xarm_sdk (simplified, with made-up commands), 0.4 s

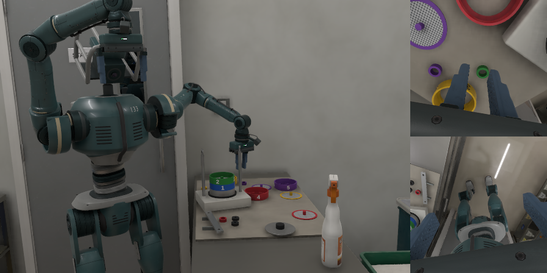R 408 -84 572, 0 0 -100, 0 -100 0, 110. L 91 580 135, -7 -1 -100, 2 -100 1, 25. Base. Camera 1465 -500 601, -83 53 -18, 55 84 -3
right.set_servo_cartesian([408.4, -83.7, 572.1, -179.9, 0.0, -0.1])
right.set_gripper_position(850)
left.set_servo_cartesian([91.0, 579.7, 134.8, 179.6, 3.9, 1.3])
left.set_gripper_position(193)
base.move(0.0, 0.0, 0.0)

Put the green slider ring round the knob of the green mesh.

right.set_servo_cartesian([408.3, -83.7, 571.6, -180.0, 0.0, -0.1])
left.set_servo_cartesian([85.4, 626.0, 87.1, 180.1, 0.0, 5.2])
left.set_gripper_position(332)
base.move(-0.2, -0.1, 0.0)
